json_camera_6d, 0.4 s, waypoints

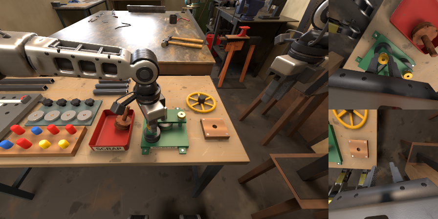R 324 -38 388, 0 70 72, 96 -21 21, 36. L -43 52 433, 0 70 72, -45 -64 63, 27. Base. Head 0 46. Camera 1233, 0 -70 -72
{"right": {"position": [0.324, -0.038, 0.388], "rotation": [-0.293, -0.685, 0.667, 0.956, -0.209, 0.205], "gripper": 0.036}, "left": {"position": [-0.043, 0.052, 0.433], "rotation": [-0.896, 0.319, -0.310, -0.445, -0.640, 0.626], "gripper": 0.027}, "base": [0.000, 0.000, 0.000], "head": [0.000, 0.798]}

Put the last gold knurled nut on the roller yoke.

{"right": {"position": [0.324, -0.038, 0.388], "rotation": [-0.293, -0.685, 0.667, 0.956, -0.209, 0.205], "gripper": 0.036}, "left": {"position": [-0.043, 0.053, 0.434], "rotation": [-0.706, 0.507, -0.494, -0.708, -0.505, 0.494], "gripper": 0.042}, "base": [0.000, 0.000, 0.000], "head": [0.001, 0.795]}
